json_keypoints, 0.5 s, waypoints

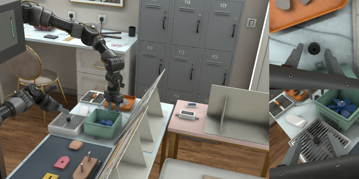R 398 44 117, 44 63 -64, 82 -57 0, 60. L 593 253 27, 0 0 -100, 87 -49 0, 51. Camera 1084 -1203 917, -22 87 -44, 96 27 5
{"right": {"points": [345.3, -31.5, 194.0, 365.4, 66.9, 117.1, 431.0, 21.0, 117.1]}, "left": {"points": [593.2, 252.8, 146.7, 623.5, 235.5, 26.6, 561.9, 270.0, 26.9]}}

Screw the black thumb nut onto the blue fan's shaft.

{"right": {"points": [345.2, -31.5, 194.0, 365.3, 67.0, 117.1, 430.9, 21.0, 117.2]}, "left": {"points": [592.4, 253.3, 135.2, 606.1, 246.2, 15.2, 579.4, 261.1, 15.1]}}
